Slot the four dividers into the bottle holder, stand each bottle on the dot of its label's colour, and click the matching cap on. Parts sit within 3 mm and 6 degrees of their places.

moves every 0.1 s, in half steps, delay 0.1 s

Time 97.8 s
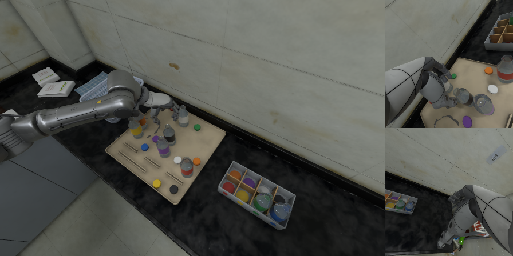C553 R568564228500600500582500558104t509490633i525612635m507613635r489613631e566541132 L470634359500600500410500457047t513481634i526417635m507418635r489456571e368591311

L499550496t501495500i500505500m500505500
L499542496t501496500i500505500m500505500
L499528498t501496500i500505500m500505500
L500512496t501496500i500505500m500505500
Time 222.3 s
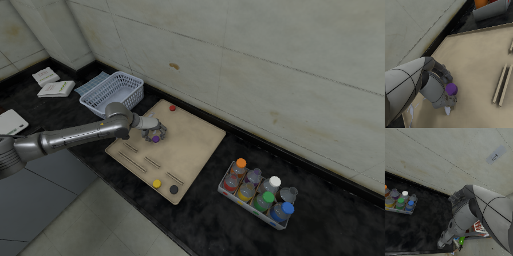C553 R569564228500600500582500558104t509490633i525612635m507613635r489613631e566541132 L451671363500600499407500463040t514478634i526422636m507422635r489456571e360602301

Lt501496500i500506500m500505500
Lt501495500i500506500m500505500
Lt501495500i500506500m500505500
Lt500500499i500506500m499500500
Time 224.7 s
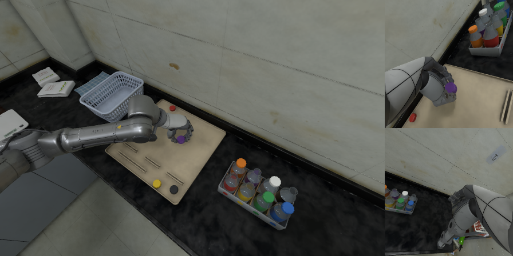C553 R569564228500600500582500558104t509490633i525612635m507613635r489613631e566541132 L493643340501600499406500466025t515473634i526432635m507429635r489454560e384604309

L594468444499502498500t502472491
L594470444501502497500t502472491
L593472446501502497500t502472491
L593472446499502498500t502472491
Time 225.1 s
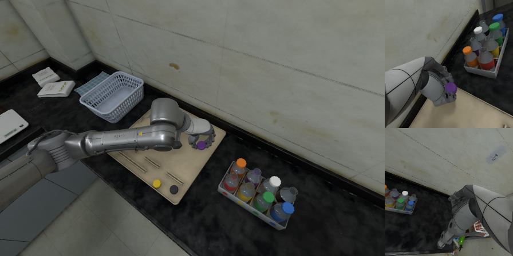C553 R569564228500600500582500558104t509490633i525612635m507613635r489613631e566541132 L511638330502600499406501467025t515473634i526432635m507429635r489454560e403607309

L593472446499502498500t502472491
L594476444t502472491
L594478444501502497500t502472491
L595482445t502472491
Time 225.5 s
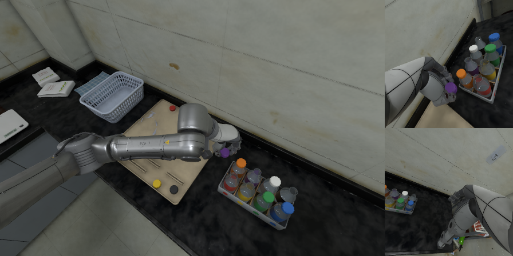C553 R569564228500600500582500558104t509490633i525612635m507613635r489613631e566541132 L534632317502600499405502468025t515473634i526432635m507429635r489454560e423607306

L593488446501502497500t502472491
L580500451t502472491
L564510462t502472491
L538520476t502472491
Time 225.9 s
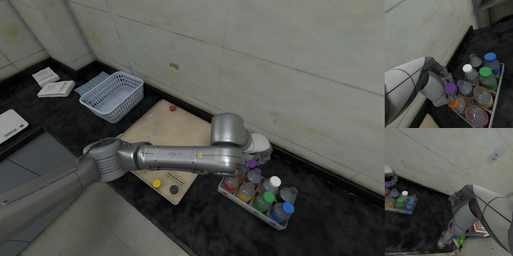C553 R569564228500600500582500558104t509490633i525612635m507613635r489613631e566541132 L550632308502600499405502469025t515473634i526432635m507429635r489454560e441605300

L515524490t502472491
L501516497499502498500t502472491
Lt502472491m499513495
Lt502472491
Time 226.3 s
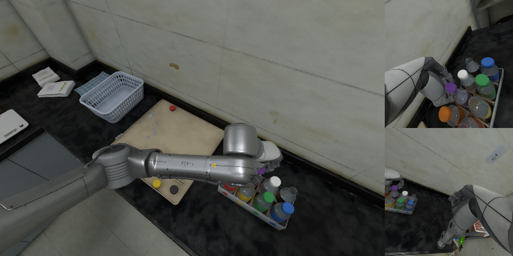C553 R569564228500600500582500558104t509490633i525612635m507613635r489613631e566541132 L555636306503600498405502470025t515473634i526432635m507429635r489454560e442607298

Lt502472491
Lt502472491
Lt502472491
L496498501t502472491
Lt502472491
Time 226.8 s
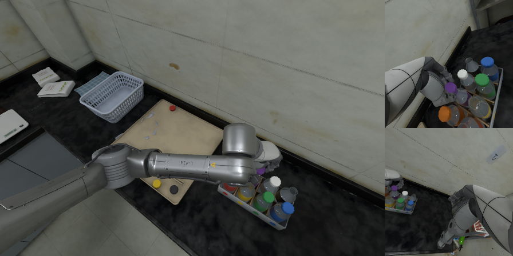C553 R569564227500600500582500558104t509490633i525612635m507613635r489613631e566541132 L554636306503600499405503470025t515473634i526432635m506429635r489454560e442607298

Lt502472491
Lt502472491
L497498499t501472491
Lt501472491
L497506499501498502500t501472491
L499518498t501472491
L501520497t501472491
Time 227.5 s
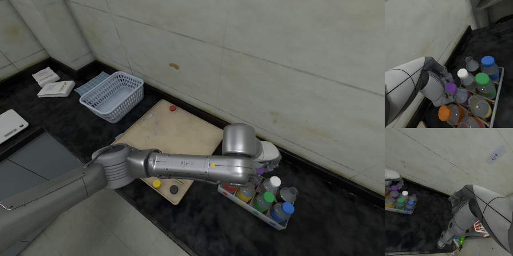C553 R569564228500600500582500558104t509490633i525612635m507613635r489613631e566541132 L554638306502600499405502469025t515473634i526432635m506429635r489454560e442607297

L499514498t501472491
L497510499t501472491
L497510499t501472491
L499512498t501472491
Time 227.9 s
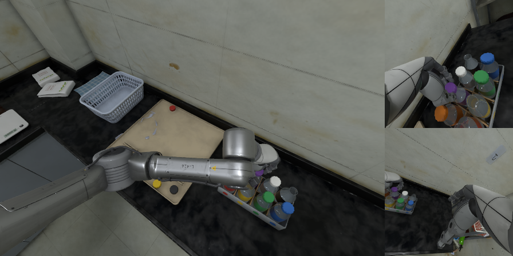C553 R569564228500600500582500558104t509490633i525612635m507613635r489613631e566541132 L554641306502600499405502469025t515473634i526432635m506429635r489454560e442609296

L499514498t501472491
L497516499t501472491
L497516499t501472491
L497516499t501472491
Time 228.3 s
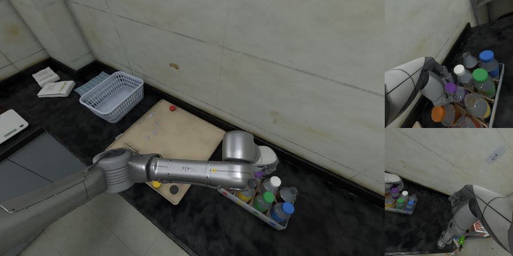C553 R569563227500600500582500558104t509490633i525612635m507613635r489613631e566541132 L555643306503600499405502469025t515473634i526432635m506430635r489454560e442610296

Lt501472491
Lt501472491
Lt501472491
Lt501472491
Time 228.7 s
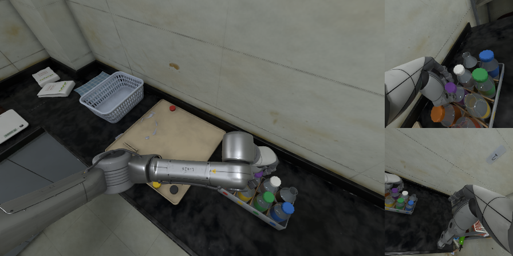C553 R569564227500600500582500558104t509490633i525612635m507613635r489613631e566541132 L555643306503600499405502469025t515473634i526432635m506430635r489454560e442610295

L496510500t500485496i499507498m500507498
L496502500t500499500i500501500m500501500
L496500500t500501500i500499500m500499500
L497500499
Li500499500m500499500
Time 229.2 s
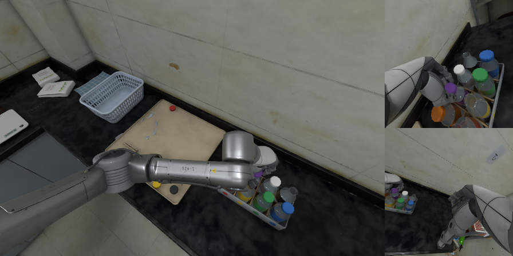C553 R569564228500600500582500558104t509490633i525612635m507613635r489613631e566541132 L555643306502600499405502469029t514475634i526431635m506428635r489454560e442610296

Lt500500499i500499500m500499500
Lt499504500i500495500m500495500r500500501
Lt499507500i500488500m500490500r500502505
Lt499508500i499487500m500489500r500501506
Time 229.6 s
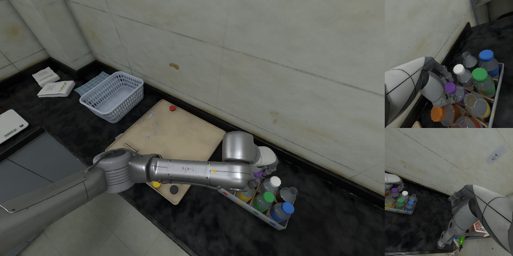C553 R569564227500600500582500558104t509490633i525612635m507613635r489613631e566541132 L555644306502600499405502469039t514479634i526425635m506422635r489454562e442610296

Lt499504500m500494500r500501506
L497490499t500501500r500501506
L497478499
L491462499
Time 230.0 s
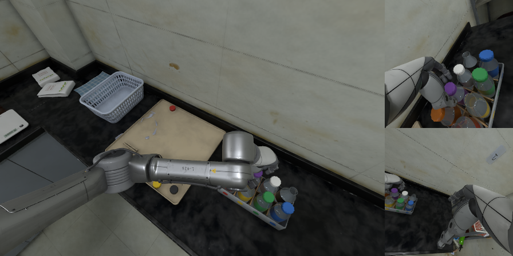C553 R569564228500600500582500558104t509490633i525612635m507613635r489613631e566541132 L554642306502600499405502469050t513483634i525416635m506416635r489456569e442609296

L482446498r500500501
L457444500500502500500
L425460502
L402482502500504500500
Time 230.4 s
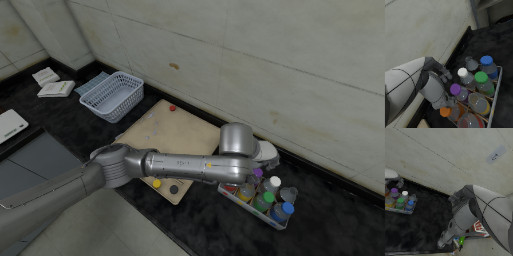C553 R569564227500600500582500558104t509490633i525612635m507613635r489613631e566541132 L548632306503600499405502470050t513482634i525416635m506416635r489456571e435608301

L394500503498506501500
L393512501499508503500
L395520501499512503500
L397524500499516503500e397498517
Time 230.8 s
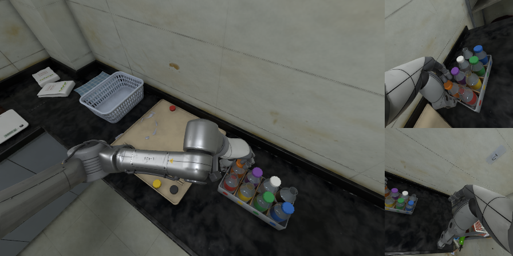C553 R569564228500600500582500558104t509490633i525612635m507613635r489613631e566541132 L526633306503600500403503474050t513482634i525416635m506416635r489456571e413612305

L397526502499518503500
L396528503499520503500
L395530501499524503500
L397532500499526503500
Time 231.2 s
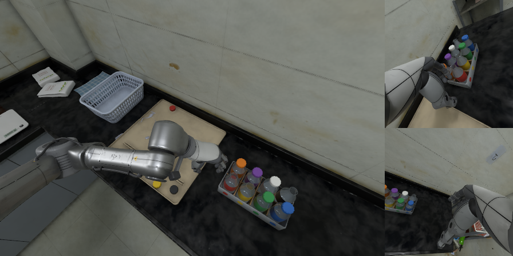C553 R569564228500600500582500558104t509490633i525612635m507613635r489613631e566541132 L504639307502600500401502488050t513482634i525416635m506416635r489456571e389609307

L399534501499528503500
L399534501499530503500
L399536499501532502500
L401536500501530502500
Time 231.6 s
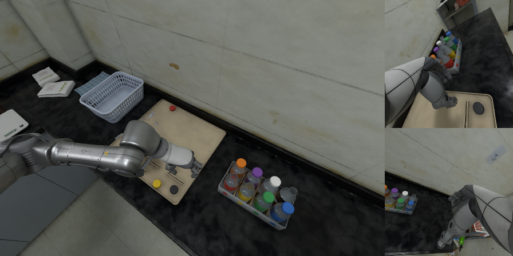C553 R569564228500600500582500558104t509490633i525612635m507613635r489613631e566541132 L483646307501600500400501509050t513482634i525416635m506416635r489456571e367600306

L401540500499528503500
L412540500499524503500
L427538501501518502500
L449534501501510502500
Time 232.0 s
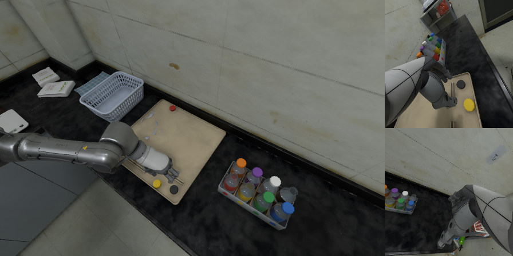C553 R568564228500600500582500558104t509490633i525612635m507613635r489613631e566541132 L464654307500600500404500529050t513482634i525416635m506416635r489456571e353590304

L470528499499506503500
L484518498
hold
hold
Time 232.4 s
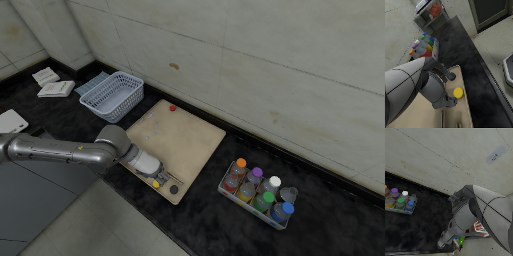C553 R569564228500600500582500558104t509490633i525612635m507613635r489613631e566541132 L458660307500600500405500533050t513482634i525416635m506416635r489456571e351590303

hold
hold
L501498497
L503498497
hold
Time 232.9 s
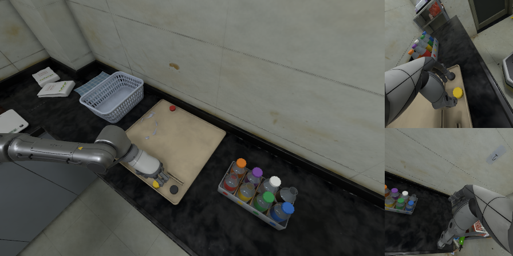C553 R568564228500600500582500558104t509490633i525612635m507613635r489613631e566541132 L458660307499600500405499532050t513482634i525416635m506416635r489456571e351590303

hold
hold
L499510496
L499526496
L499542498e507538486
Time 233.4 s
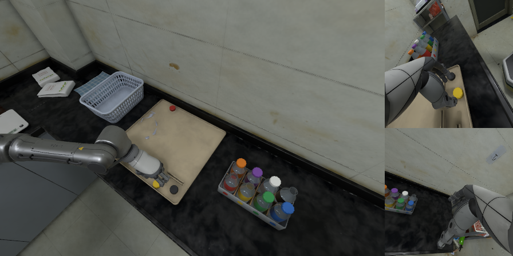C553 R568564228500600500582500558104t509490633i525612635m507613635r489613631e566541132 L458661307499600500405499532050t513482634i525416635m506416635r489456571e351592302

L499550498501500497500
L499542496
L499528496
L499514498
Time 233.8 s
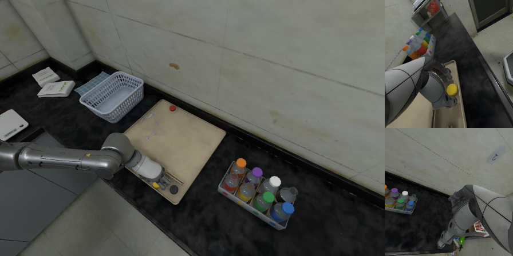C553 R569564228500600500582500558104t509490633i525612635m507613635r489613631e566541132 L458671307500600500405500533050t513482634i525416635m506416635r489456571e352598299

hold
hold
hold
Lt501497500i500503500m501503500
Lt501495500i500505500m501505500
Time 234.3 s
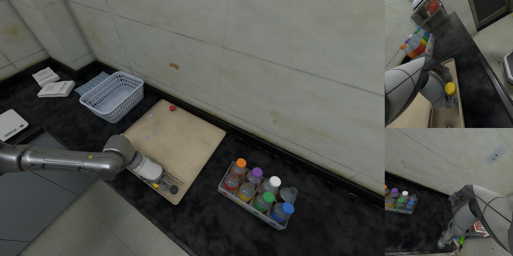C553 R569564228500600500582500558104t509490633i525612635m507613635r489613631e566541132 L458672307500600500405500533049t513482634i525417635m507417635r489456571e352599299

Li500505500m500505500
Lt501496500i500505500m500505500
Lt501496500i500505500m500505500
Li500505500m500505500
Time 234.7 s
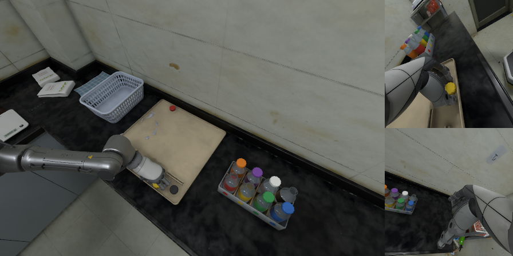C553 R569564228500600500582500558104t509490633i525612635m507613635r489613631e566541132 L458672307500600500405500533036t514476634i525424635m507424635r489456571e352599299

Lt501496500i500505500m500505500
Li500505500m500505500
Lt500501500i500505500m499500500
Li500505500m500499500
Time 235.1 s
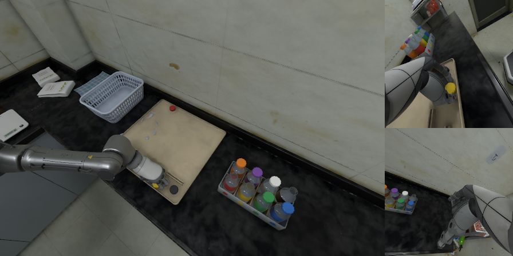C553 R569564228500600500582500558104t509490633i525612635m507613635r489613631e566541132 L458672307500600500405500533031t514476634i525430636m506427636r489456571e352599299

Lt500498500i500501500m500502500
Lt501486497i500503498m500507498r500500499
Lt502481496i499506498m500509497r500500497
Lt501485496m500507497
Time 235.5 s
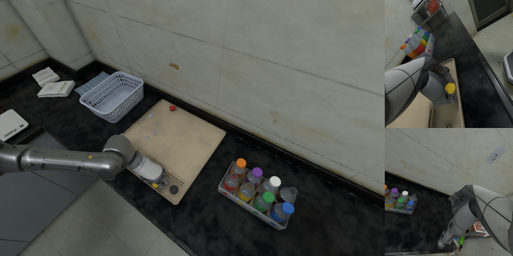C553 R569564228500600500582500558104t509490633i525612635m507613635r489613631e566541132 L458672307500600500405500533027t515473634i526431635m507428636r489456570e352599299

Lt501483496i499508498m500509497r500500497
L499490496t502480495i499509497m499510496r500500497
L501476497t502480495m499511496r500500497
L509460496t502479494i498509497r500499497
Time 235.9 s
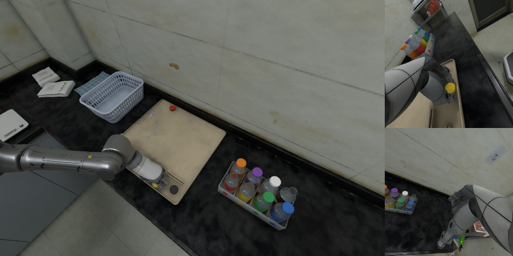C553 R569564228500600500582500558104t509490633i525612635m507613635r489613631e566541132 L458670307500600500405500532026t515472634i526431635m506428635r489456566e352598300

L522444496500498500500t502479494r500499497
L542434492498494501500t502479494r500499497
L567430489498492501500t502479494r500499497
L584436484500490500500t501479494
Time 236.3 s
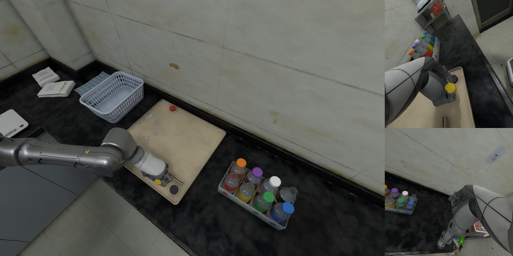C553 R568564228500600500582500558104t509490633i525612635m507613635r489613631e566541132 L467657306500600500404500529026t515472634i525431635m506428635r489455562e358596304

L592442483500486500500t501479494r500499499
L594448482499484498500t501479494r500499499
L596452481499482498500t501479494
L598458481499480498500t501478493i499510497m500512495
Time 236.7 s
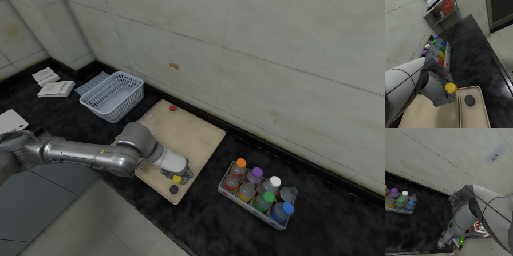C553 R569564228500600500582500558104t509490633i525612635m507613635r489613631e566541132 L490645302500600499401500516026t515472634i525431635m506428635r489453560e375603307

L600462480499480498500t502475492i498512496m500513494
L600464482499480498500t502473491m500514494
L600464482501478497500t502473491
L600466482501478497500t502473491
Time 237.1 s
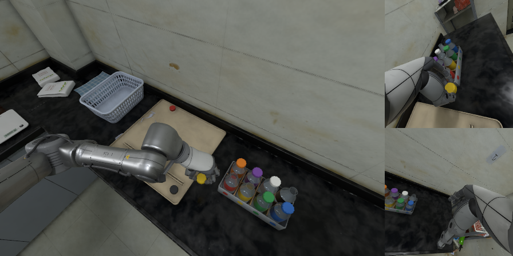C553 R569564228500600500582500558104t509490633i525612635m507613635r489613631e566541132 L510639299501600498400501502026t515472634i525431635m507429635r489453560e398609307

L600468482501480497500t502473491
L600472482501482497500t502473491
L602476481501484497500t502473491
L595484484501486497500t501473491
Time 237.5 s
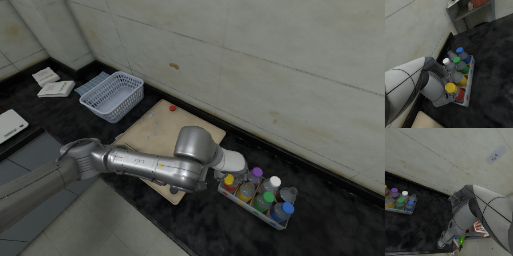C553 R569564228500600500582500558104t509490633i525612635m507613635r489613631e566541132 L532633296502600498401502488026t515472634i525431635m507429635r489453560e422610304

L580498485501488497500t501473491
L556510489t501473491
L528520493502498499500t501473491
L506518500t501473491
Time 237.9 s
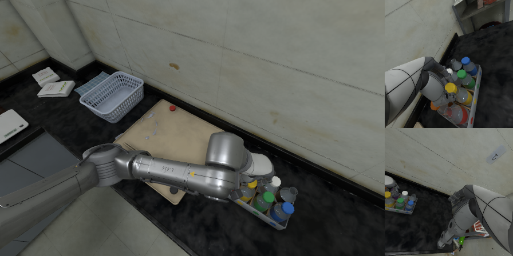C553 R569564227500600500582500558104t509490633i525612635m507613635r489613631e566541132 L545634293502600498402502483026t515472634i525431635m507429635r489453560e435609299

L498510501t501473491
Lt501473491
Lt501473491
Lt501473491
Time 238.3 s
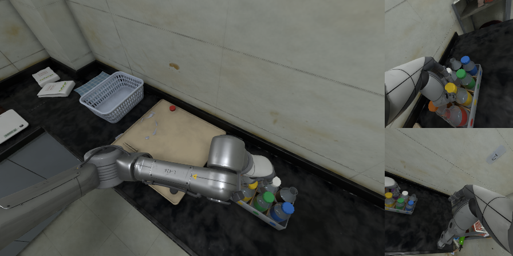C553 R569564227500600500582500558104t509490633i525612635m507613635r489613631e566541132 L545636294502600499402502483026t515472634i525431635m507429635r489453560e435610299

Lt501473491
Lt501473491
L496500500t501473491
Lt501473491
L498498501t501473491
Lt501473491
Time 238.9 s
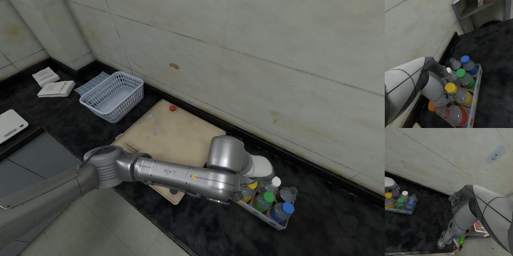C553 R569564228500600500582500558104t509490633i525612635m507613635r489613631e566541132 L545636294502600499402502483026t515472634i525431635m507429635r489453560e434610299

Lt501473491
L497500499t501473491
L499510496500498500500t501473491
L499520496t501473491
